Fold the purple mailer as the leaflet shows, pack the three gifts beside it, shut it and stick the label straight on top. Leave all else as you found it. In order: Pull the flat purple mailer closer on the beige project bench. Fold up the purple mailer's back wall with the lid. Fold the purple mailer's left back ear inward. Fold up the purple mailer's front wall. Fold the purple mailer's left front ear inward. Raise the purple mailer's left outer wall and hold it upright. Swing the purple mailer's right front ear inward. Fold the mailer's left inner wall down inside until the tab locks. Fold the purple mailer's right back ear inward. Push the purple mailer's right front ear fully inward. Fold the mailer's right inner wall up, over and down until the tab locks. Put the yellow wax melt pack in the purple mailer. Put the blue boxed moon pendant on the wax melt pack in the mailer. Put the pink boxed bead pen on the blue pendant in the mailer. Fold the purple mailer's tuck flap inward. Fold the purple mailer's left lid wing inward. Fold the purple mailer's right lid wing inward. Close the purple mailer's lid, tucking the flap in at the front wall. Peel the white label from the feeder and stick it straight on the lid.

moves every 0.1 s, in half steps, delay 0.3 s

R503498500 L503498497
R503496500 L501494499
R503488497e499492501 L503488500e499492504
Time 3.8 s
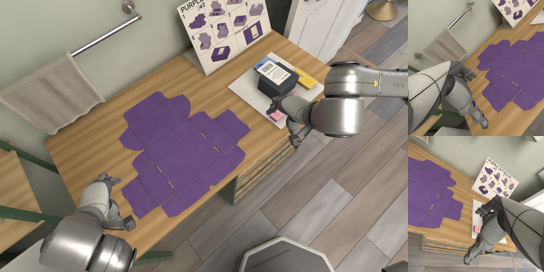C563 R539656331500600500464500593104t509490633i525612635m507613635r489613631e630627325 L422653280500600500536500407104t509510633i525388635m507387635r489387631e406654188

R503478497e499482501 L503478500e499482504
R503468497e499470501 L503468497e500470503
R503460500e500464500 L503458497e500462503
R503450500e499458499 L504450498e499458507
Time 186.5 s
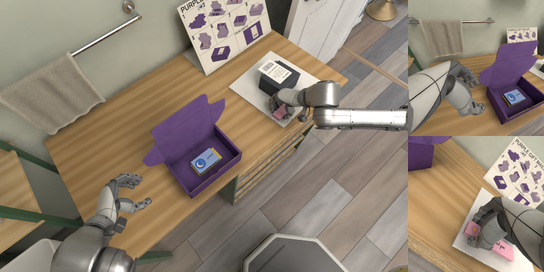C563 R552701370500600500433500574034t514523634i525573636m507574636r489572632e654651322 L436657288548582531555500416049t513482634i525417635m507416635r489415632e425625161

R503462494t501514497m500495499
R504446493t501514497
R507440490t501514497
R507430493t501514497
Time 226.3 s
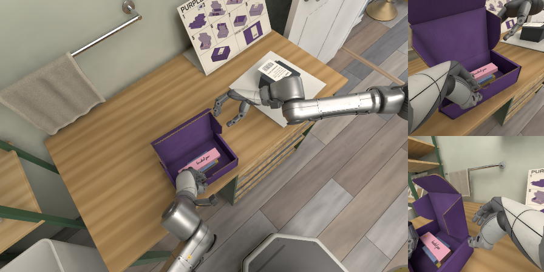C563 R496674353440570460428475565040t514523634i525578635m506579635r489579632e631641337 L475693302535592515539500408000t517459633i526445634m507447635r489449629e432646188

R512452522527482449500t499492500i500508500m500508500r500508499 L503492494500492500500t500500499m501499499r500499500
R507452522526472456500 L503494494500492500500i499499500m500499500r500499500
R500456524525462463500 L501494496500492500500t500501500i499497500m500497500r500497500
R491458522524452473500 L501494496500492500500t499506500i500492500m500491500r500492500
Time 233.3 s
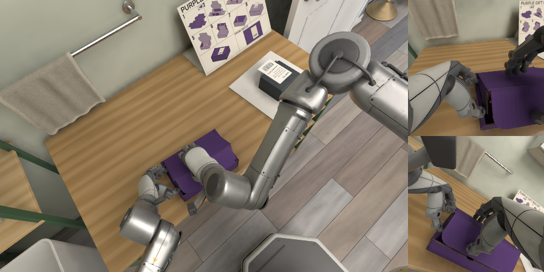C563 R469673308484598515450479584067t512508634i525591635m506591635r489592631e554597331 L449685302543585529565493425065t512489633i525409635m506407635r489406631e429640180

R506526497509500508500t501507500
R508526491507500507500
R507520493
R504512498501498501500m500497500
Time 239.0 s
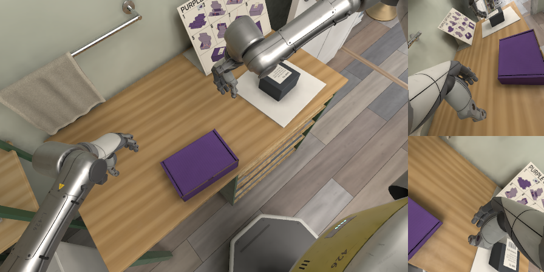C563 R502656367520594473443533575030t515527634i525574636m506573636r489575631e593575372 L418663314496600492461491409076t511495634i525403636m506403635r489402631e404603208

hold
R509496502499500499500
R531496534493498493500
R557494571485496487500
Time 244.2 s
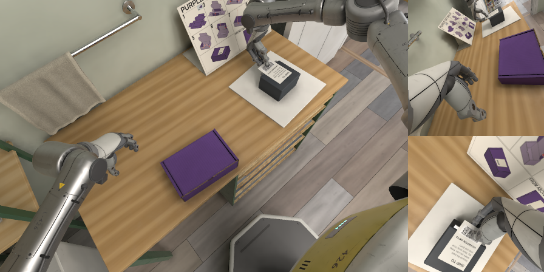C563 R542685421547571448452571552003t517539635i525559637m506559636r489563631e588600374 L417664314496600492461491409076t511495634i525403636m506403635r489402631e404603209

Rt502517493i498491496m500498497r500492500
Rt502519493i498491496m500497498
Rt502518494
Rt501517494
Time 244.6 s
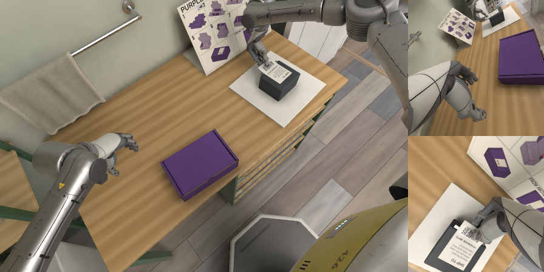C563 R543685421548571448452571552000t517540634i524555635m506556634r489554632e588600374 L417664314496600492461491409076t511495634i525403636m506403635r489402631e404603209

Rt501517494i499492497
Rt501516494m500497499
R504492496t501516494
R508476488t501516494
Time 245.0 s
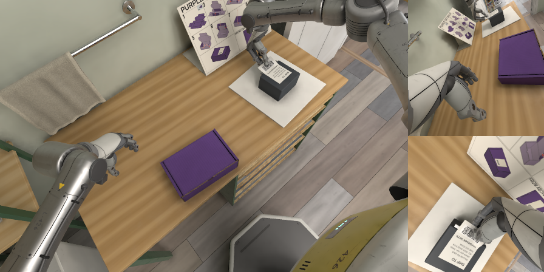C563 R543685421548571448453571552000t517541634i524555635m507556634r489552631e588600374 L417664314496600492461491409076t511495634i525403636m506403635r489402631e404603209

R513462482t501516494
R517454481t501515494m499496498e525464499
R517452481t500514495i498492497
R517454481t500514495
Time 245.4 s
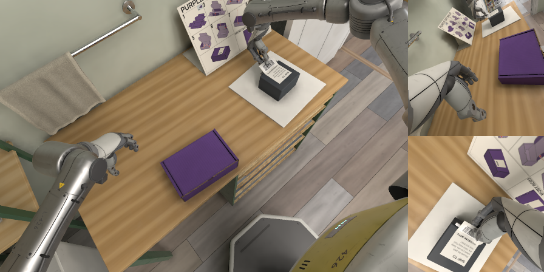C563 R544681419548571448452571552000t517543633i525555635m507556634r489552631e592596374 L417664315497600492461491409076t511495634i525403636m506403635r489402631e404603209

R516454482t500514495
R515454484t500514495
R515456484t500514495
R515456484t500514495
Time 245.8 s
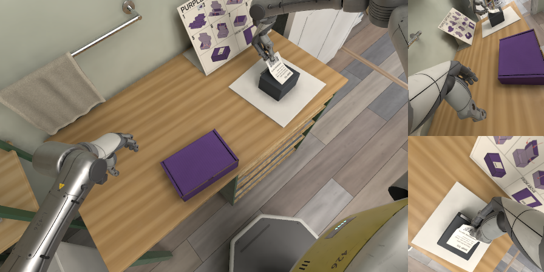C563 R547672416547571448452570553000t517543634i525554635m506556634r489552631e599589374 L417664314496600492461491409076t511495634i525403636m506403635r489402631e404603209

R516454482t500514495
R516454482t500514495
R511464485t500514495
R507482493t500514495
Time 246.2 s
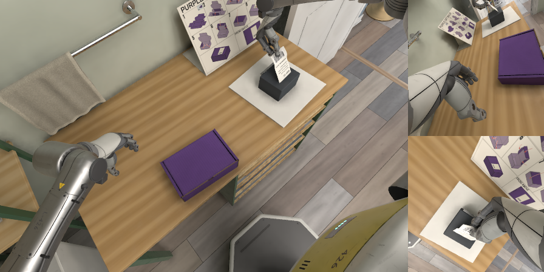C563 R550663413547571448452570553000t517543634i525554635m506556634r489552631e605583372 L417664314496600492461491409076t511495634i525403636m506403635r489402631e404603209

Rt499514495
Rt499514495
Rt499514495
Rt499514495
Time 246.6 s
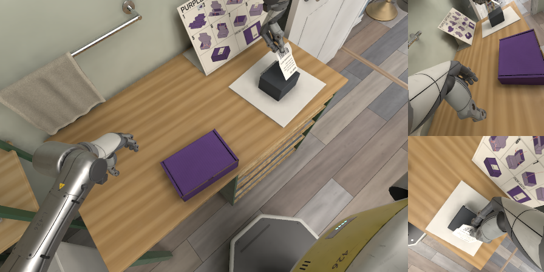C563 R551659411547571448452570552000t517543634i525554635m506556634r489552631e607581372 L417664314496600492461491409076t511495634i525403636m506403635r489402631e404603209

Rt499514495
R503496497t499514495
Rt499514495
Rt499514495
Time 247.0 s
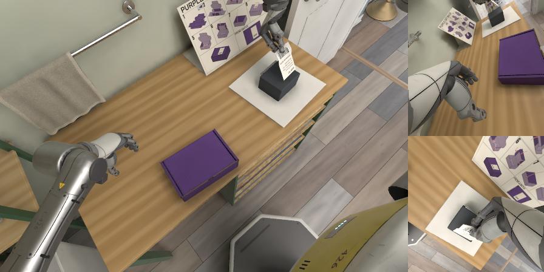C563 R551659411547571448452571552000t517543634i525554635m506556634r489552631e607581372 L417664314496600492461491409076t511495634i525403636m506403635r489402631e404603209

Rt499514495i498493497
Rt499514495
R497496492500494500500t498514495 Lt500497501i500501500m500502500r500501500
R468490460500468500500t498514495e476490503 Lt501493501i500504500m500505500r500505500
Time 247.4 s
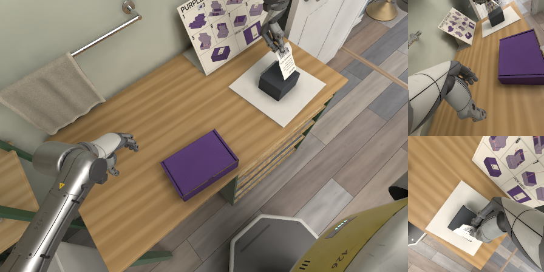C563 R551659411547571448452571552000t517543634i525554635m506556634r489552631e607581372 L417664314496600492461491409076t511495634i525403636m506403635r489402631e404603209

R438482425500438500500t498514495e466484502 Lt502491500i500508500m500508500r500508500
R423476403500422500500t498514495e458484502 Lt502490500i500510500m500510500r500510500
R423478398500420500500t498514495e453486501 Lt501491500i500511500m500511500r500511500
R423478400500422500500t498514495e443484500 Lt501491500i500510500m500511500r500511500
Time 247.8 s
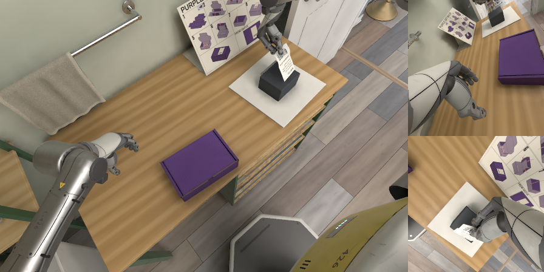C563 R546657405558571459442571541000t517543634i524555635m506556634r489552631e605578372 L418664315496600492461491409066t512489634i525407636m506408635r489407631e404603209

R427482402500422500500t498514495m500495498 Lt501491500i500511500m500511500r500511500
R429488400500420500500t497514495 Lt502491500i500511500m500511500r500511500
R430492401500420500500t497514494 Lt502491500i500511500m500511500r500511500
R430494401499422499500t497514494 Lt502490500i500506500m500506500r500506500
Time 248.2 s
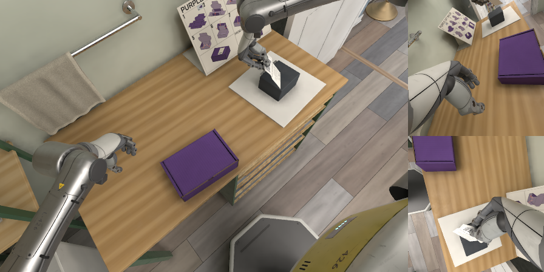C563 R530653386571571498429571503000t517543634i525555635m506556634r489552631e595575372 L417664314496600492461491409041t514478634i525421636m506422636r489421632e404603209

R432496403497422500500t497514494e423500492 Lt501492500i500506500m500506500r500505500
R433498404497422500500t497514495e422498488 Lt501497500i500505500r500504500
R436500404500422500500t497514495 Li500502500m500501500
R437502405500420500500t497514495 Lt500494498i500505498m500503499
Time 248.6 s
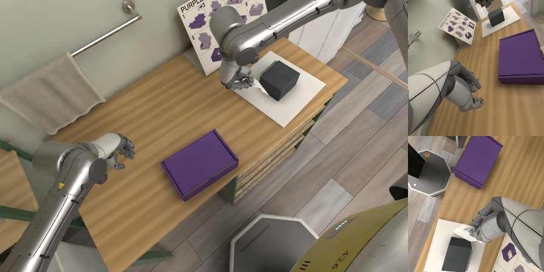C563 R514652368561570537439571464000t517543633i524554635m506555634r489552631e581574371 L417664314496600492461491409019t516467634i525431636m506432636r489431632e404603209

R439502407499420501500t497514495 Lt500499500i500501500m500501500
R439508409497422500500t497514495 Lt500498500i500502500m500501500
R441514414500422500500t496514495e425512475 L508498500500504500500t500495498i499503499m500502499
R441520416500420500500t496514495e429514474 L532504497503520497500t500500501i500499500m500499500
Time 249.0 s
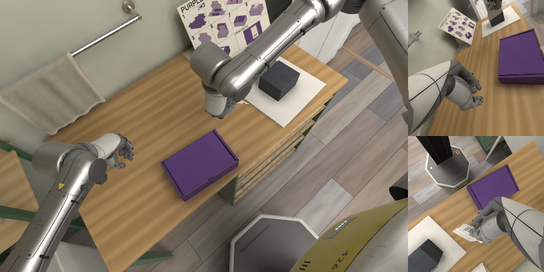C563 R499652349531570564469571437000t517543634i524554635m506555634r489552631e566575368 L417664314496600492461491409011t516463633i525436635m506435635r489434632e404603209

R439524418500420500500t496514494 L559510494507540495500t500502501m500499500
R439526418497420500500t496514494 L573514491508550494500
R443528423499424501500t496514494m500495497 L575514492508552494500
R459542444499444501500t496514495i499494498 L576514496505550494500
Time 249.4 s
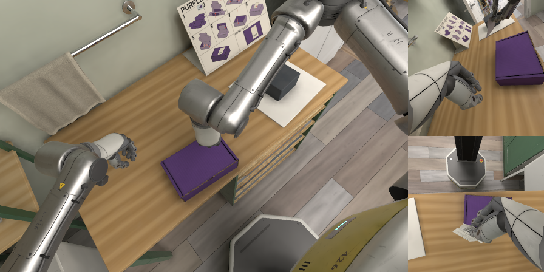C563 R484656332492570571509571430000t517543634i524554635m506555634r489552631e550578362 L423665314497600495448494415011t516463634i525436635m506435635r489434632e404604209

R478554464500466500500t496514495 L578518501504546493500
R499554475500484500500t496514495 L573520506501534493500
R514546472t496514495m499496498 L566522514500524494500
R520542469t496514495 L560522520497514494500
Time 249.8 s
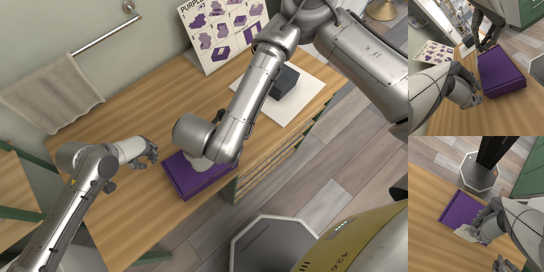C563 R473665319464570561536571440000t517543634i525555635m507555634r489552631e540585358 L438669313500600500421500438013t516464634i525435635m506435635r489434632e405609214

R521540471t496514495 L558522523496506496500e511522550
R517538478t495514495 L555522526496502496500e511516548
R513534485t495514494i498493497 L551522524496500496500
R511532491t495514494m500495497 L532514515
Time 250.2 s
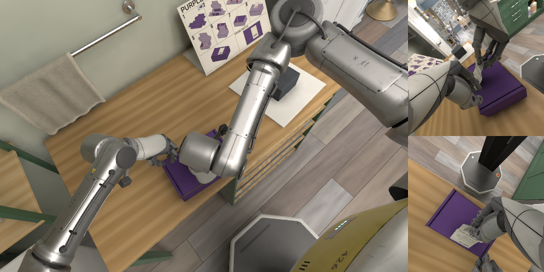C563 R476674314463570560538571440000t517543634i525555635m506555634r489552631e537592356 L451674317504600498415502448013t516464634i525435635m506435635r489434632e407615223

R508526491t495514494 L513504506
R507516493t495514495
Rt495514495m500496498
Rt495514495 L503496500
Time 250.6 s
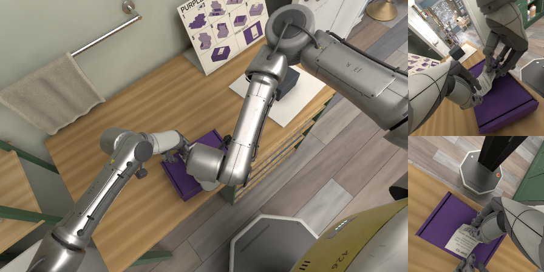C563 R478681311463570560538571440000t517543633i524554635m506555633r489552631e536597356 L457677320506600495415503448013t516464634i525435635m506435635r489434632e408617228

Rt495514495
Rt495514495
Rt494514495
Rt494514495
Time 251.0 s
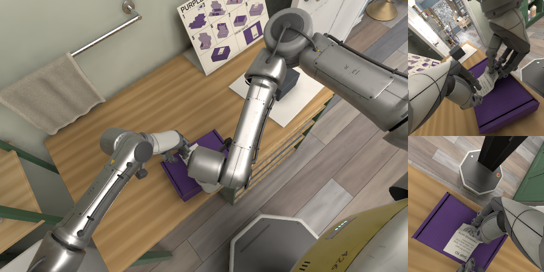C563 R478682311463570560538571440000t517543634i524555635m506555634r489552631e536598356 L457677320506600496415503448013t516464634i525435635m506435635r489434632e408617228

R504498501t494514495
Rt494514495
Rt494514495
Rt494514495
Rt494514495
